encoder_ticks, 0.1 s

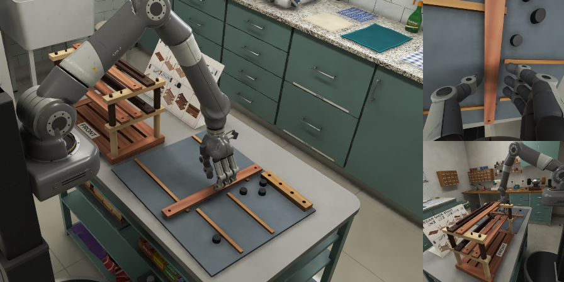R joints -2 50 -17 107 2 28 68, 564 -149 76, -1 -15 -99, -5 -99 15, 47, tips 0 -36 176, 30 34 178, 0 34 178, -30 34 178. Torso joints 874. Base. Camera -329 -988 1131, 57 57 -59, 74 -67 8
2026,2613,1856,3261,2075,2371,2818,47,0,-36,176,30,34,178,0,34,178,-30,34,178,874,0,0,2048

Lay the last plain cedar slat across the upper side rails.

2026,2627,1858,3262,2086,2349,2828,47,0,-36,176,30,34,178,0,34,178,-30,34,178,874,0,0,2048
